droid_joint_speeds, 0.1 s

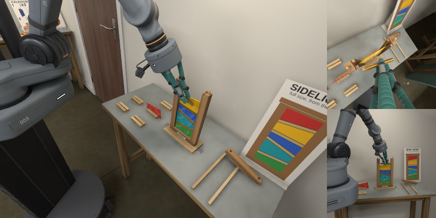R joints -64 47 15 122 -3 15 -65, 551 268 252, 48 15 -86, 86 -27 43, 14. Torso joints 786. Base. Camera 627 -220 591, -23 74 -63, 94 34 7

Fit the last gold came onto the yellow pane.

[-0.08, 0.04, 0.07, -0.11, -0.11, 0.05, 0.12, 0.92, 0.000, 0.000, 0.000, 0.00]
